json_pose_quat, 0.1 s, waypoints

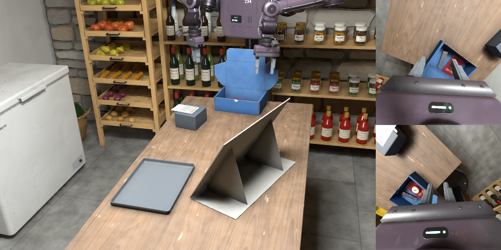R 414 -135 1073, 6 6 -100, -55 -83 -8, 25. L 423 235 1056, 13 -3 -99, 58 -81 10, 63. Base. Camera 2157 847 1694, -77 -47 -45, -49 87 -6
{"right": {"position": [0.414, -0.135, 1.073], "rotation": [0.035, -0.957, 0.289, -0.019], "gripper": 0.025}, "left": {"position": [0.423, 0.235, 1.056], "rotation": [0.033, 0.949, 0.307, 0.057], "gripper": 0.063}, "base": [0.000, 0.000, 0.000]}

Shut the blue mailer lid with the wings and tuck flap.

{"right": {"position": [0.386, -0.108, 1.083], "rotation": [0.056, -0.889, 0.455, 0.026], "gripper": 0.040}, "left": {"position": [0.388, 0.245, 1.071], "rotation": [0.052, 0.886, 0.460, 0.015], "gripper": 0.040}}
